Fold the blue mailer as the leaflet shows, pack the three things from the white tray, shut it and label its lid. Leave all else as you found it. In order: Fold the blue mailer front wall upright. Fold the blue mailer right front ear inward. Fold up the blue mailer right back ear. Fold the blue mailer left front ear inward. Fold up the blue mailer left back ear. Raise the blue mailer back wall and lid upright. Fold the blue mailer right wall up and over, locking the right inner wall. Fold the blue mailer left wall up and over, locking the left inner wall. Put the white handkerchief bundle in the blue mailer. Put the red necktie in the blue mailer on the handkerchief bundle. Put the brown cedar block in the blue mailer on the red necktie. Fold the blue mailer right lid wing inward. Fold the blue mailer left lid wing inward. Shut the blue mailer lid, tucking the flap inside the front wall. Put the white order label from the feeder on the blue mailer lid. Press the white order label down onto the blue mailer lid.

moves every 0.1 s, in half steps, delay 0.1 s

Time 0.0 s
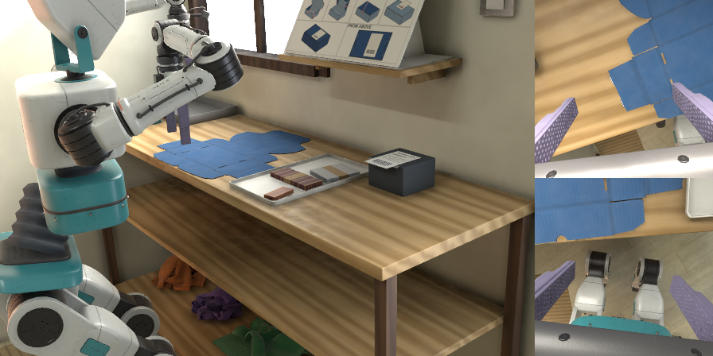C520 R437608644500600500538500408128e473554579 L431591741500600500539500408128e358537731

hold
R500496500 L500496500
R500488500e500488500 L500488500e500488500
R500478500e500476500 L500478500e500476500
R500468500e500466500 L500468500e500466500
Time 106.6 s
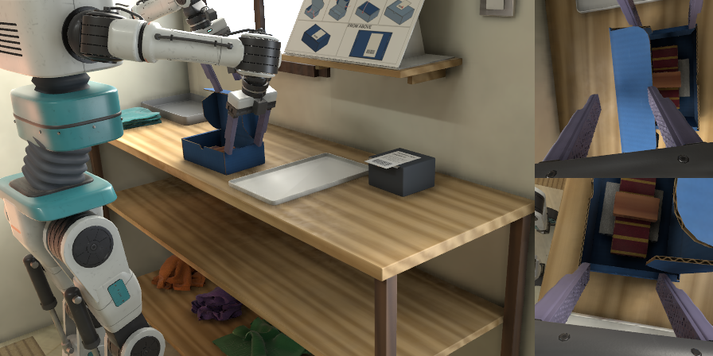C520 R477623659477593529578500562089e494548566 L469587688531595505428527436064e387542723

L479544487494504528500
L487528493497502517500
hold
hold
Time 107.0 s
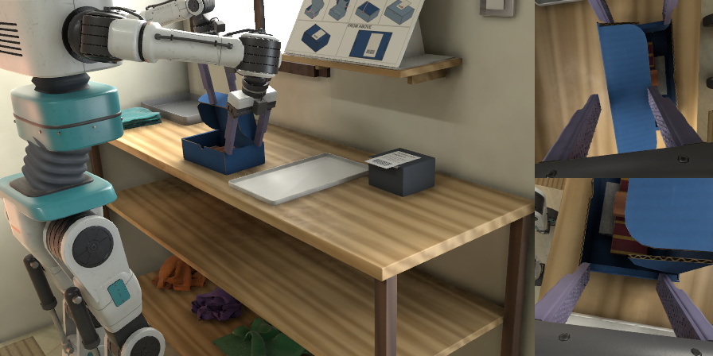C520 R477623659477593529578500562089e494548566 L465594684515599499423511437064e391544720

L503508506501500501482
hold
hold
hold
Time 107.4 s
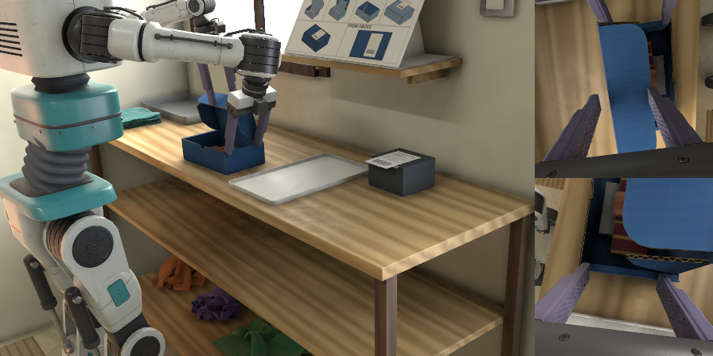C520 R477623659477593529578500562089e494548566 L465595684514599500424511437064e391544719

hold
hold
L500508503
L490522495503500506500
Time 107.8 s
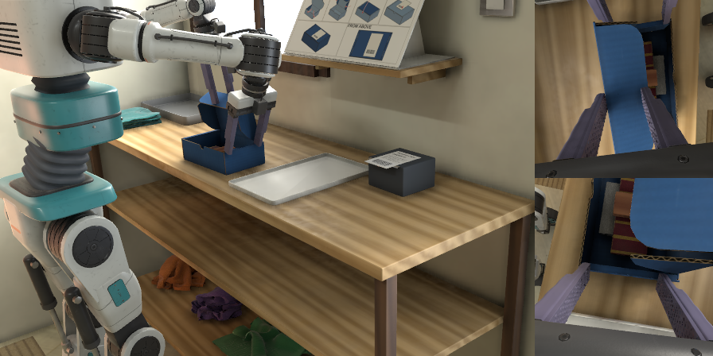C520 R477623659477593529578500562089e494548566 L465595684515599500423511437047e391544720

L479538487507500510500
L478548485508500512500
L483546488507500510500
L493534496
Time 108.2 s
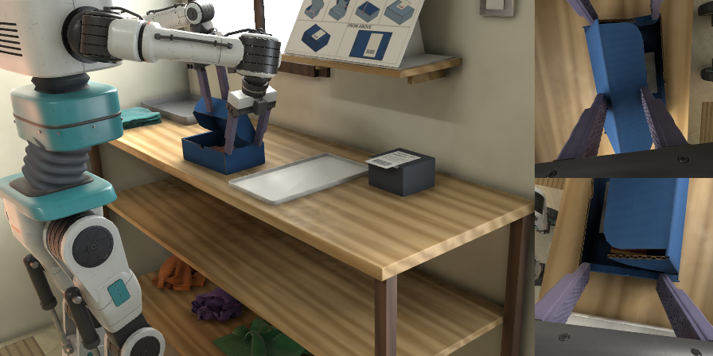C520 R477623659477593529578500562089e494548566 L461601681509600505423510437047e392546718

hold
hold
hold
hold
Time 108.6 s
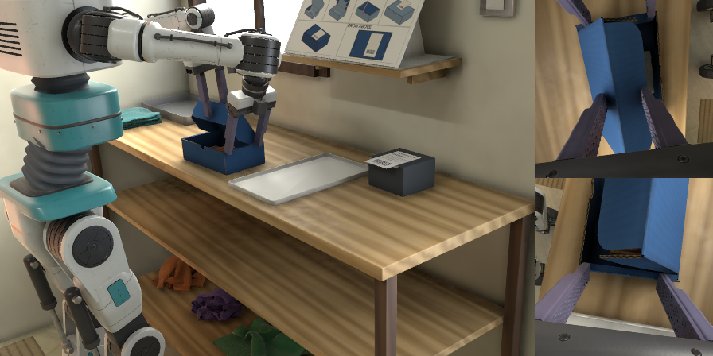C520 R477623659477593529578500562089e494548566 L460603680507600506423509437047e393547717

L494530497507500493500e491504508
L485550490515500483500e480520514
L485556490516500479500e480528511
L487556493513500482500
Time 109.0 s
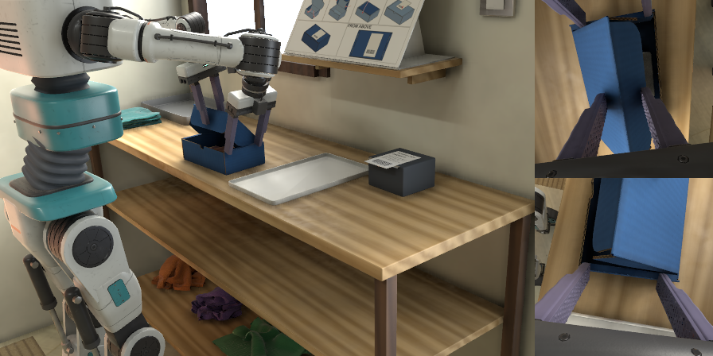C520 R477623659477593529578500562089e494548566 L457608678516598513424520439047e391548719

L492552494510500488500
L493542496
L487530493497500503500
L482520487491500511500
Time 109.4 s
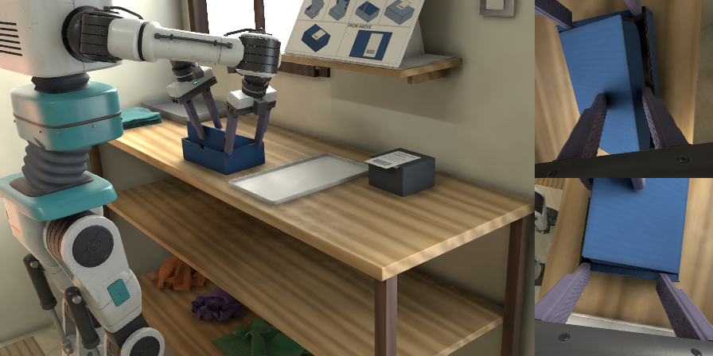C520 R477623659477593529578500562089e494547566 L454616676524595519426531440048e388553719

L476518484485500519500
L479520484481500524500
L486522488482500522500
hold
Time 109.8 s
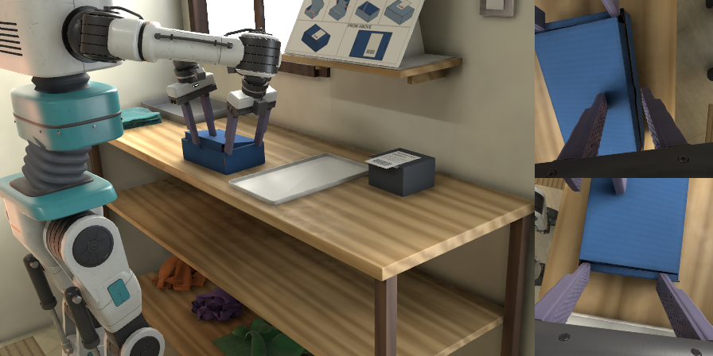C520 R477623659477593529578500562089e494547566 L450620673512599509423515438047e388556719

hold
R503504503500500500500
hold
hold
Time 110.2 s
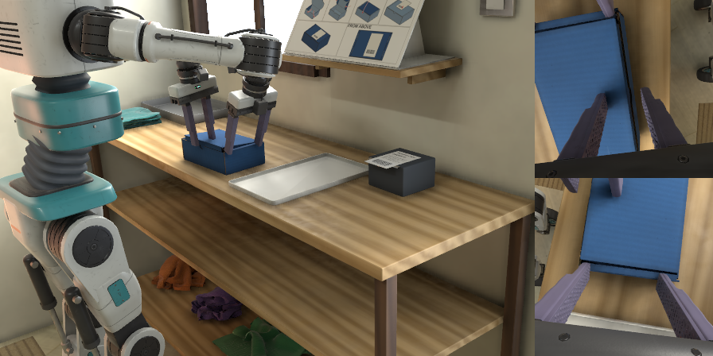C520 R478623659476592530578500562090e494547565 L450621672508599507423511438046e388556718

hold
L501500501
hold
R499510496
R499520493496498498500
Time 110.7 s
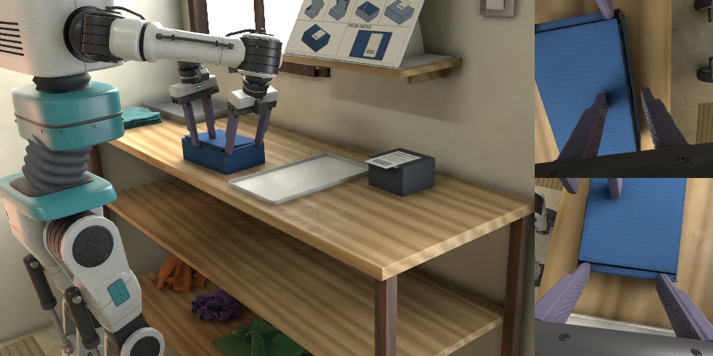C520 R478623659476593529578500562090e494547566 L450621673508599507423511437046e388556718

R497530491494498497500
R497540489493498496500
R499544487493498496500 L500508500497500506500
L497514497490500512500
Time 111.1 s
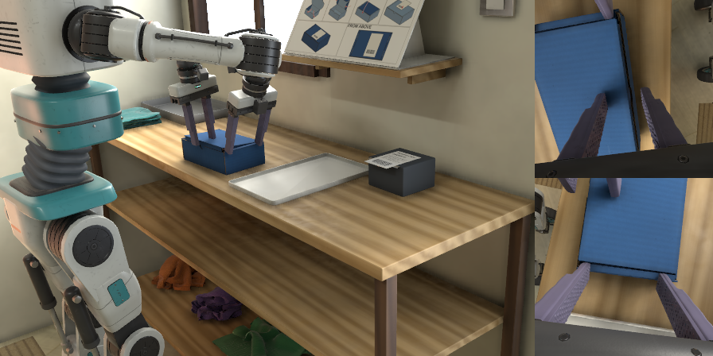C520 R478623659477593529578500562090e494548566 L450621672508599507423511437046e388556718

L496520496490500512500
L497524497493500510500
L500520500
hold
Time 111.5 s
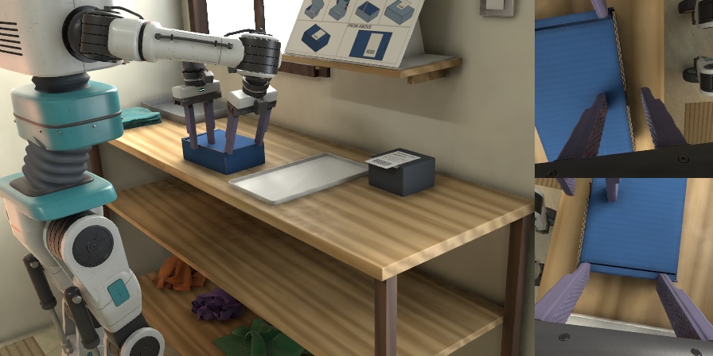C520 R478623660477593529578500562090e494548566 L449623672501600501422501437046e389558717

hold
R499508487 L499482501
R502472482492498494460 L490450507
R515440464497500491460 L467426520499496501500
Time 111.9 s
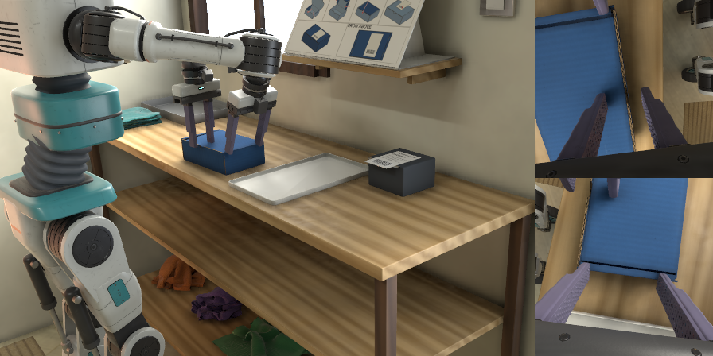C520 R478622658477594527578501563090e494548566 L448621672501600501422501437046e389558717

R531424440505504485460e495452428 L441426534499488501500
R559452420508508473460 L426448547500472503500
R585486412511508462478 L422472560500454503500
R593504409513510458500 L420484564500446503500
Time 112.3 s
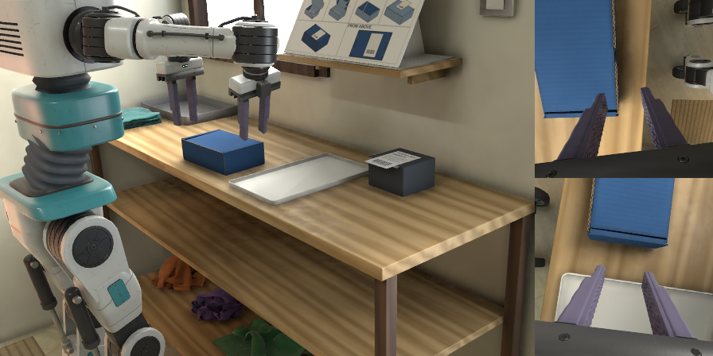C520 R488610644494595532579486559044e493540551 L435607680500600500433500426046e380552726

R593506409514510457500 L416488566500444503500e408490543
R593506409514510457500 L416488566498446504500
R593504409513512458500 L417488567498446504500
R595504411513512458500 L417488567500446503500
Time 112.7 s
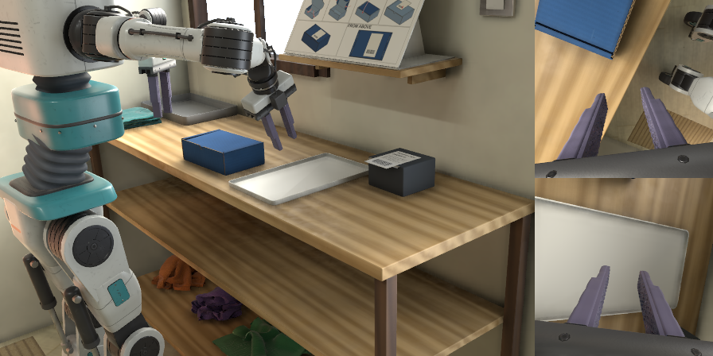C520 R509611624527587541574454550038e481538526 L417604694499600499469499405046e359551735

R595504411514512457500 L418488564500446503500
R592504413515512458500 L420488561500448506500
R587504418512510461500 L426488559500452506500
R579504426511508465500 L452492540500468503500
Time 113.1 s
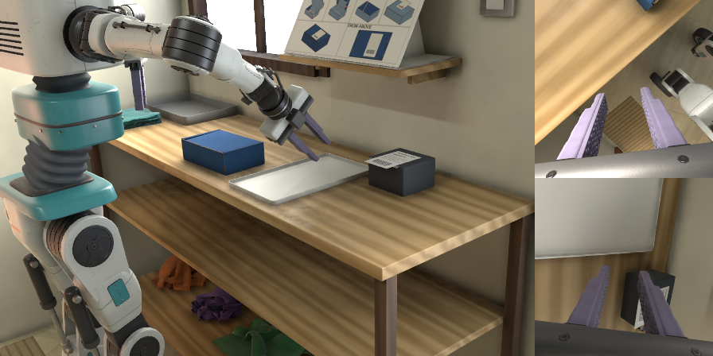C520 R529612605555569546559428537038e468534512 L399601708498600498509498400046e335548739

R567502434509508469500e476508484 L481498515e477496497
R563502441508508471500 L499502501501498501500e499496501
R542500463506504480500
R513500488503502492500
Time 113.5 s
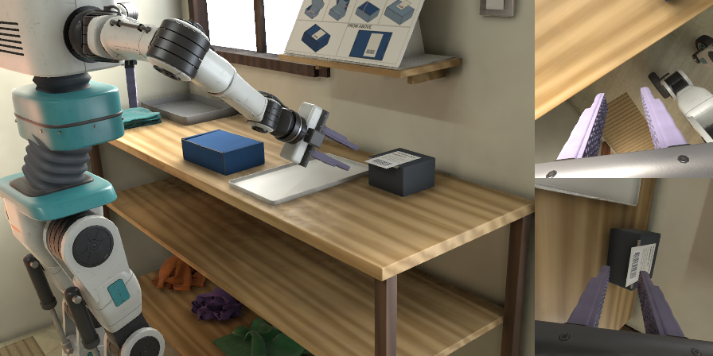C520 R544613591571552547544415529038e463535507 L395600712497600498519498402046e326545738

hold
hold
hold
hold
L500498500
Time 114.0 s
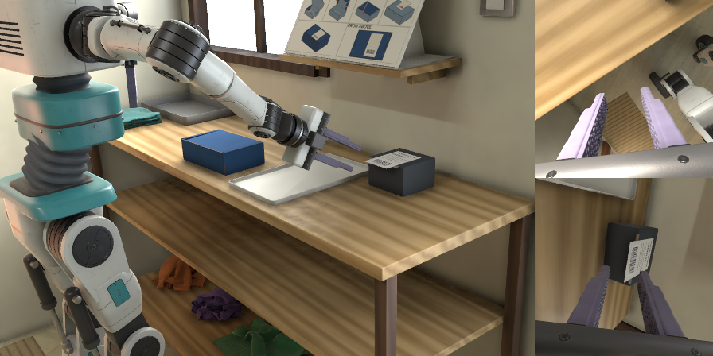C520 R544612591573550547542413527038e463535507 L395600712497600498519499402046e327545738

L497496500
L497496497
hold
hold
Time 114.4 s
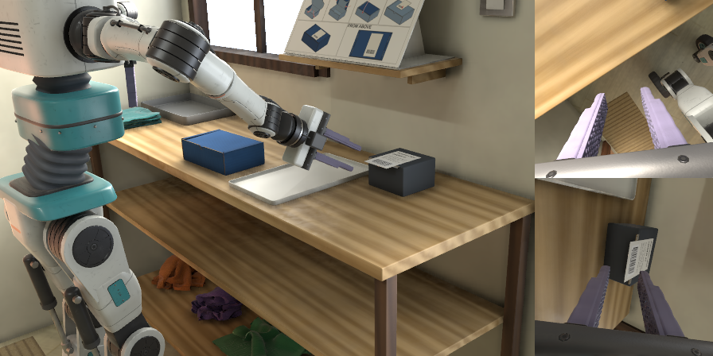C520 R544612591573550547542413527038e463535507 L394600711497600498519499402046e327545738

hold
R522510512
R543518525
R551522531
R549520531
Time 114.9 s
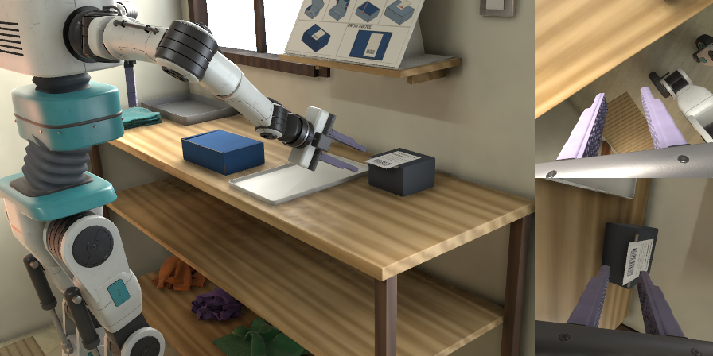C520 R549614594572550547542413527038e467536511 L394600711497600498519499402046e327545738

R540518525
R532514519
R524504513
R517494512
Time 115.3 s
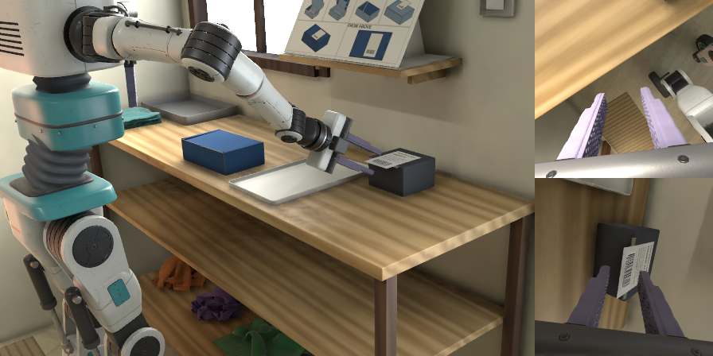C520 R558618600572550547542413527038e476538519 L394600711497600498519499402046e327545738

R508492506
hold
hold
R500500500500498500462
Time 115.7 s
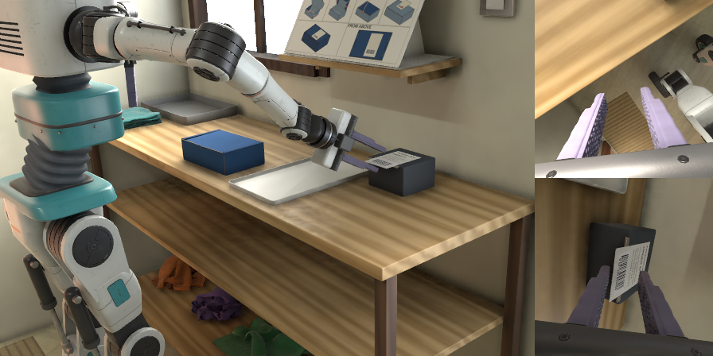C520 R560617601573550547542413527038e477538520 L394600711497600498519499402046e327545738

hold
hold
hold
hold
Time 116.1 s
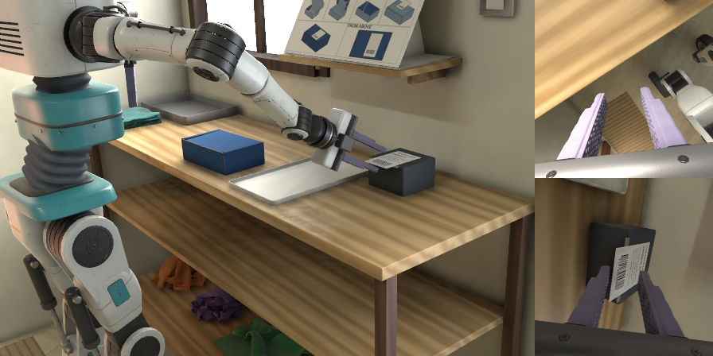C520 R560617601572550548542413528038e477538520 L394600711497600498519499402046e327545738

hold
hold
hold
hold
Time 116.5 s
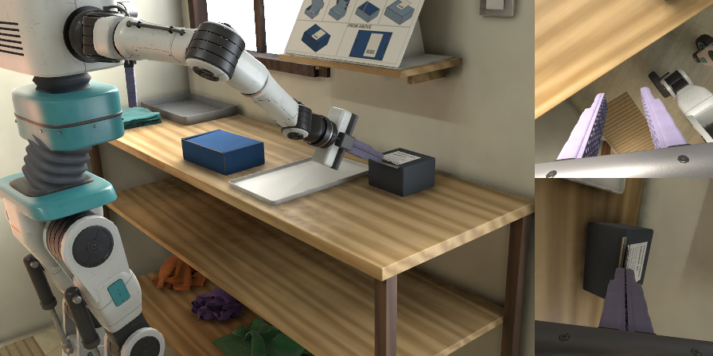C520 R561617602573549548541413527000e477538520 L394600711497600498519499402046e327545738

hold
R479500487 L540504528507514490460
R460492475 L582508555515528481460
R443478460502502496500 L594508565516534479460
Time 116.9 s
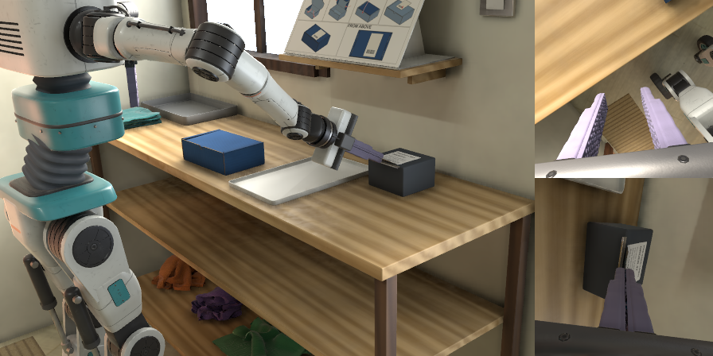C520 R560616601572549548541413527000e476538519 L398600714500600500515500401046e328545738

R442464462506500489500 L597506565518534478462
R439454461509500486500 L599508566519534476500
R436446470512500483500e426492448 L599508566519534476500e510506502
R436454517510496488500 L597508568518534475500
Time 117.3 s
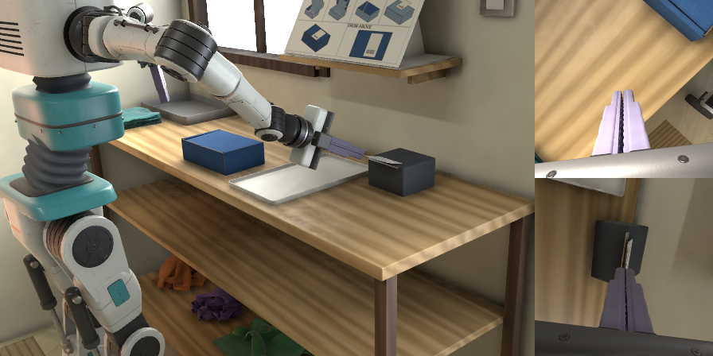C520 R547609592576543549535410524000e463535508 L419602728517598510490512401002e335548739

R439468572506494492500 L599506566519534476500
R443486603502492496500 L599510566518534478500
R447496613501492499500 L597508565518534478500
R446500614501492499500 L596506564518534475500
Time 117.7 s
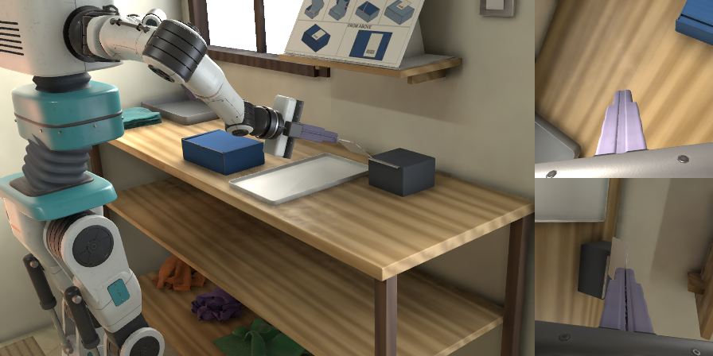C520 R533602603577535554528406521000e463535508 L440604743536592515469527409000e341550738

R444502613500492500500 L589506562516530476500
R446502612500492500500 L555504541512518486500
R446502612500492500500
R446500612500492500500
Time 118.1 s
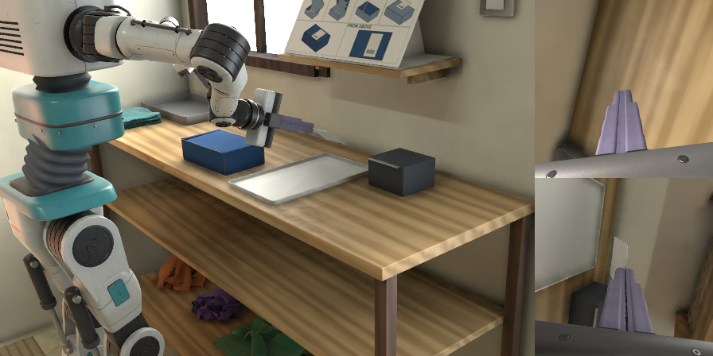C520 R521602628574534558527406522000e480540525 L457606754551585515456541421000e348553737

R446500612500494500500 L500500500500500497500
R447500613500494500500e543526621
R446502612500492500500e532520621
R446500612500492500500e518522621
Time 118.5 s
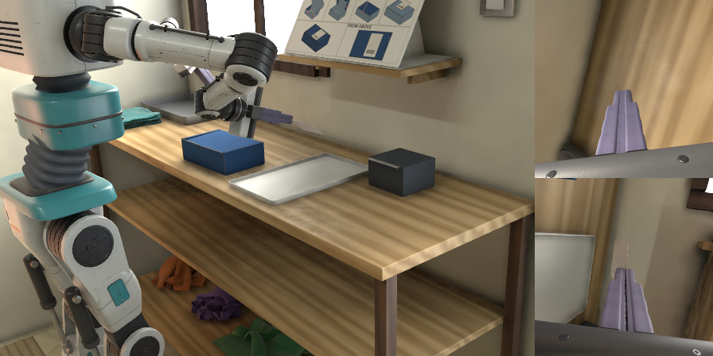C520 R508602653571534562525406523000e492547551 L457605755552584516456543421000e347553737

R446500612500492500500e507524618
R444500613500492500500e495522614 Le500494503
R444500613501492501500e487518611
R446500612501492501500e479516605
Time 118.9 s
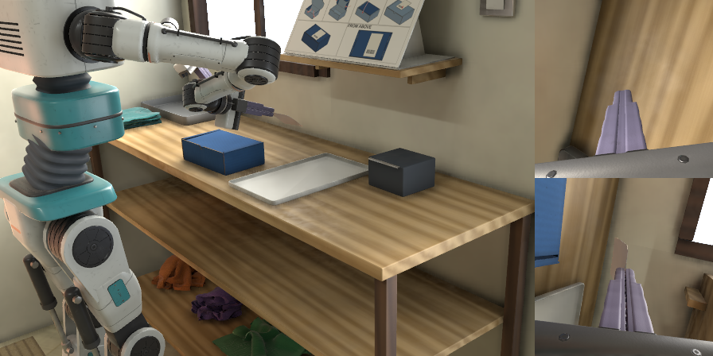C520 R496602677567534566524406524000e493552577 L457605755552584516456543421000e347553737

R444500610500492500500e472514601
R443500612500492500500e463512598
R444500613500492500500e458510592
R446500612500492500500e451508588
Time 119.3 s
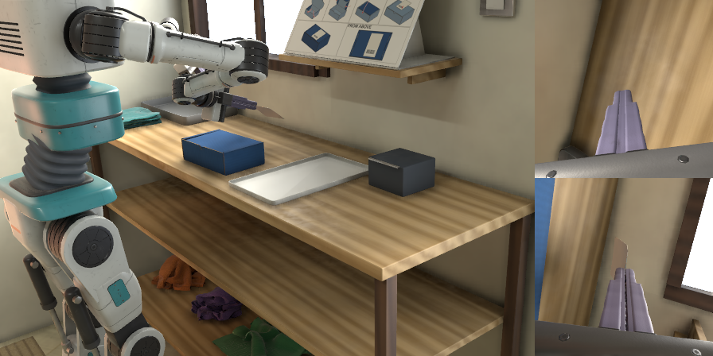C520 R484602702564534569523406525000e487555601 L457605755552584516456543421000e347553737

R449500603500492500500 L500500500
R468500563
R489500521
hold
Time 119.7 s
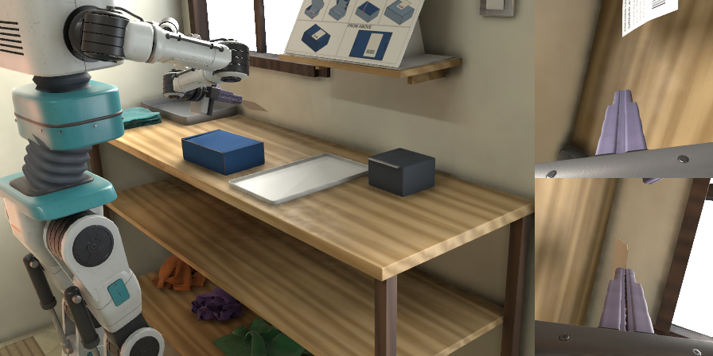C520 R473603722561534572522406527000e476557617 L457605755552584516456543421000e347552737

hold
R501500499500498500500
hold
B496500498
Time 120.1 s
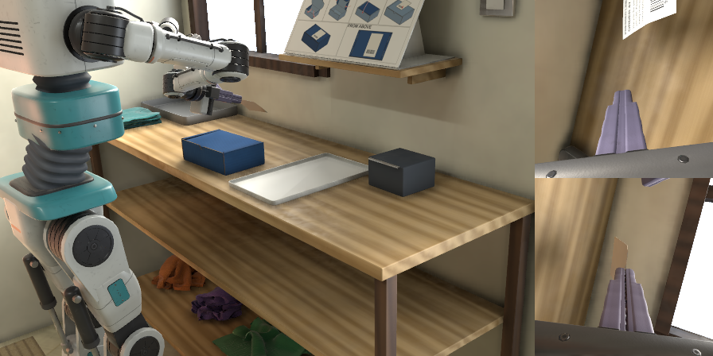C520 R473602723560534572522406527000e476557616 L457605755552584516456543421000e347552737

B486500491
B472500481
B458501472
R499496496 L499496496 B448502467
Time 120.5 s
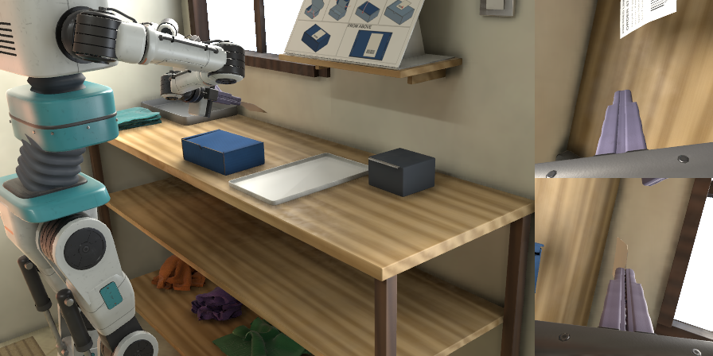C520 R473603716562535571522406526000e472557609 L457606749553584514453542422000e346552734

B443502464
B443502463
L501500498 B448502466
B457501471
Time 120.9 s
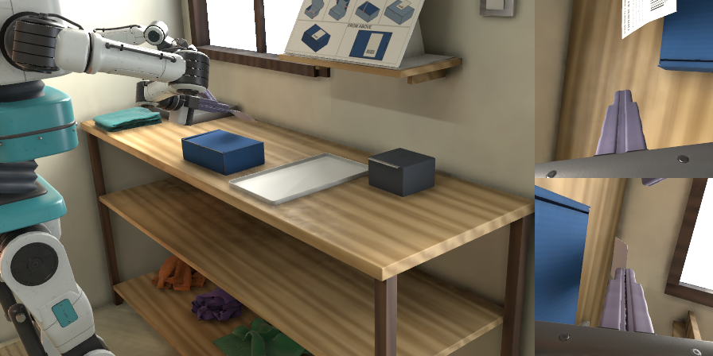C520 R464602689569534564525406524000e453557583 L452605723554584509445543428000e341552721

L500502503 B469501479
B483500489
R502502504 L501502506500500500500
hold
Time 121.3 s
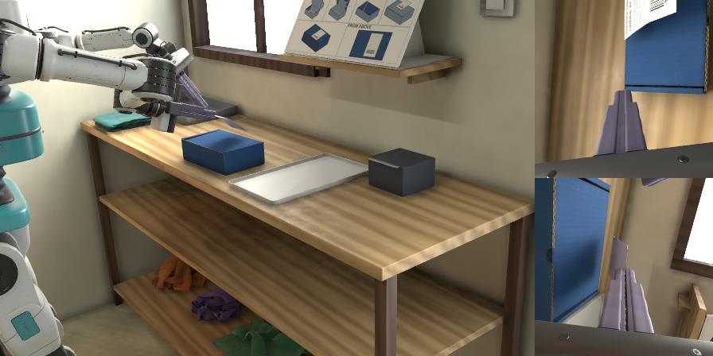C520 R457602673573534559526406522000e439557569 L448605708555584505441543432000e337552713

L502502501
hold
hold
hold
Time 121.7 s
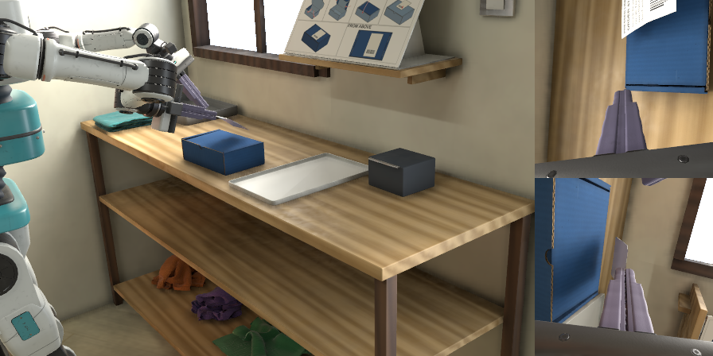C520 R458602674573534559526406522000e440557569 L448605709555584505441543432000e337552714

hold
R500520493 Le502508501
R500540486500502500500 L505502496
R499544487 L532510471
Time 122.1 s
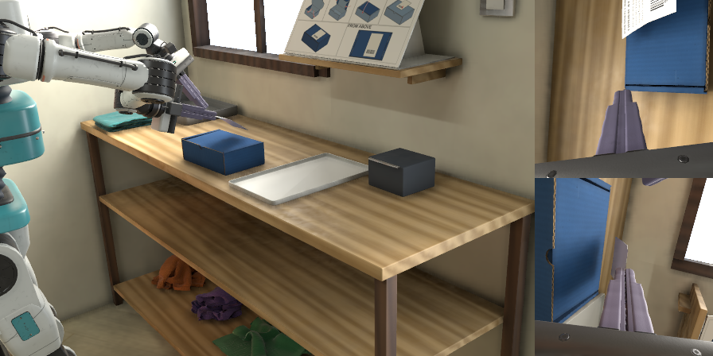C520 R458604673573534559526406522000e440558569 L448605709555584505441543432000e337553714

R496538492 L561518445
R491540491 L573526431500502500500
R487538491 L575526431
R486534492 L574526432
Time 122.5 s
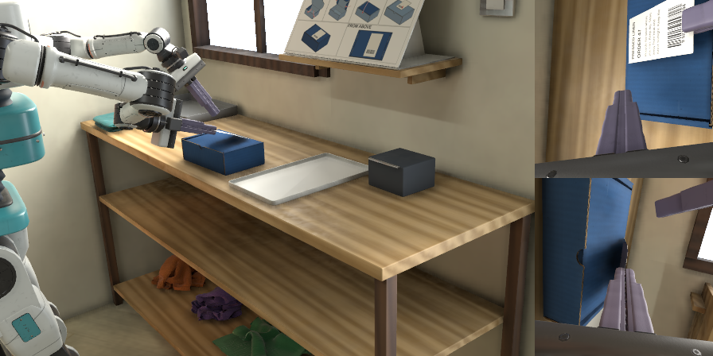C520 R457613671574534558527406522000e438564568 L459609699554584505440543432000e349556708

R489532492 L566530437500500500500
R496518495 L543540459
R500506497 L519546484
R500500500 L503542500
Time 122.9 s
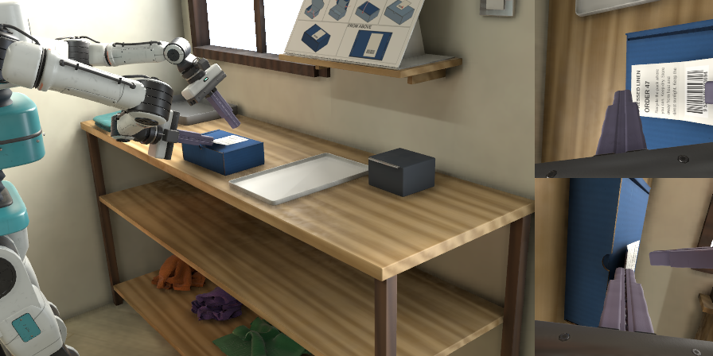C520 R455619669574534558527406522000e436568568 L473616686554584504440542432000e363559697

L500530500
L498518499
hold
hold
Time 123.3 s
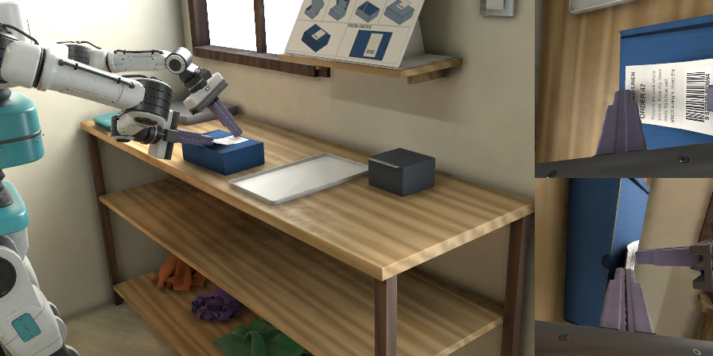C520 R455619669574534558526406521000e436568568 L474621686555583505441543432000e363562696

R500502500500500500514
hold
hold
R500500500
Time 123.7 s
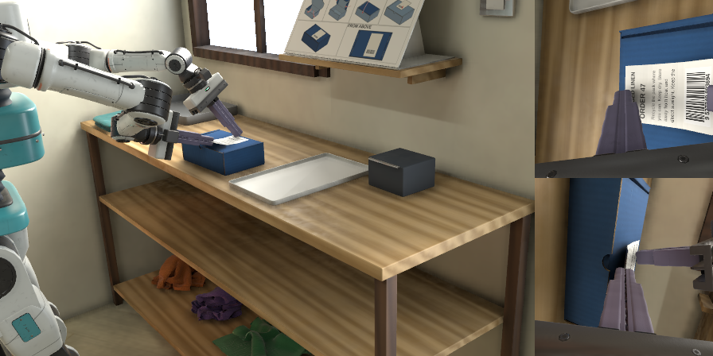C520 R455619669574534558526406521001e436568568 L474621686555583505441543432000e363562696

hold
hold
R492502494e504494498
R477498481e505496493
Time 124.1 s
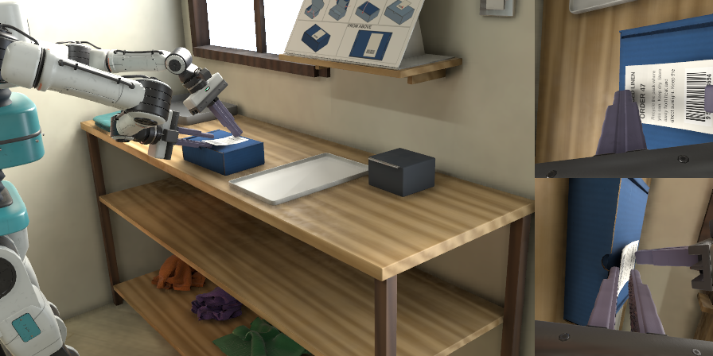C520 R455619669574534558526406521014e436568568 L474621686555583505441543432000e363562696

R466504471e502504490
R461520468
R473534479
R495548497
